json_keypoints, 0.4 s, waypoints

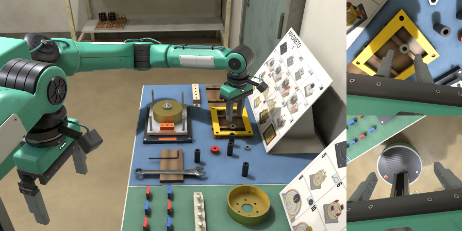R 403 -130 284, 0 0 -100, 0 -100 0, 110. L 604 527 52, 0 0 -100, -57 -82 0, 39. Base. Camera 730 -471 731, -27 78 -57, 95 32 -2
{"right": {"points": [403.7, -129.6, 404.3, 403.5, -64.8, 284.2, 403.4, -194.8, 284.4]}, "left": {"points": [603.6, 527.9, 172.2, 586.6, 503.0, 52.4, 620.5, 551.8, 52.1]}, "base": [0.0, 0.0, 0.000]}

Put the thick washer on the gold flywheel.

{"right": {"points": [403.8, -129.6, 404.4, 403.4, -64.6, 284.4, 403.4, -194.6, 284.4]}, "left": {"points": [602.7, 526.9, 132.6, 585.6, 502.0, 12.8, 619.6, 550.7, 12.5]}, "base": [0.1, 0.0, 0.000]}
